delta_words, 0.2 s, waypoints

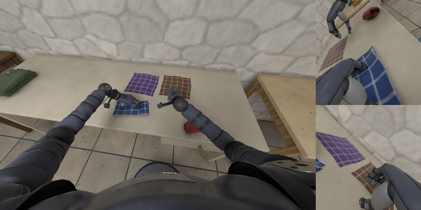R 71 576 461, -6 94 33, -16 -34 93, 40, tips 15 19 125, 21 74 126, 4 74 125, -13 74 121, -28 77 109. L -197 640 420, 2 100 0, -100 2 -8, 96, tips 14 12 123, 21 -104 125, 4 -107 125, -13 -107 121, -28 -104 102. Base. Head -5 55. Camera 1454, 0 82 57, 100 0 0

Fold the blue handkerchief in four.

R right 0 open 1t500500500i500500500m500500500r500500500l500500500 L left 16 down 2 near 1 ccw 6 close 1t502499500i500498500m500502500r501500500l500501500 B500500500
